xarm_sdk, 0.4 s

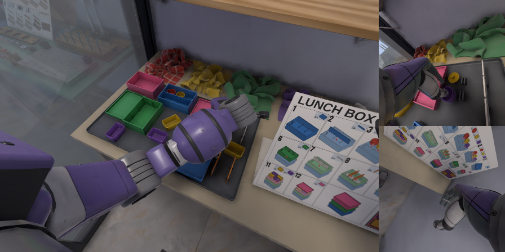R 261 -272 281, -79 -26 -55, 60 -48 -64, 46, tips 15 16 124, 21 78 125, 4 78 125, -12 79 122. L 561 91 41, 8 5 -100, -82 -56 -9, 8, tips 15 -30 125, 15 -63 126, 7 -44 74, -10 -40 66. Base. Head 24 54. Camera 136 30 566, 54 24 -81, 41 -91 0
right.set_servo_cartesian([260.8, -272.4, 281.3, -130.9, 32.1, 83.1])
right.set_gripper_position(410)
right.move_thumb(15.1, 16.4, 123.8)
right.move_index(21.0, 77.6, 125.4)
right.move_middle(4.1, 77.7, 125.0)
right.move_ring(-12.4, 78.6, 121.8)
left.set_servo_cartesian([560.9, 91.0, 40.9, -174.8, -0.4, -55.5])
left.set_gripper_position(74)
left.move_thumb(14.8, -30.1, 124.6)
left.move_index(15.4, -62.9, 125.8)
left.move_middle(6.7, -44.1, 74.1)
left.move_ring(-10.0, -40.3, 66.1)
base.move(0.0, 0.0, 0.0)
head.move(24.0, 54.0)

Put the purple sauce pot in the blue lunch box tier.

right.set_servo_cartesian([260.7, -272.7, 281.2, -130.9, 32.1, 83.1])
right.set_gripper_position(408)
right.move_thumb(15.0, 16.7, 124.3)
right.move_index(20.9, 77.8, 125.4)
right.move_middle(4.0, 77.6, 125.1)
right.move_ring(-12.5, 78.7, 121.7)
left.set_servo_cartesian([561.0, 91.3, 31.4, -174.8, -0.5, -55.5])
left.set_gripper_position(71)
left.move_thumb(15.0, -30.1, 124.6)
left.move_index(15.4, -63.2, 125.8)
left.move_middle(6.7, -44.0, 74.1)
left.move_ring(-10.0, -40.4, 65.6)
base.move(-0.1, 0.3, 0.0)
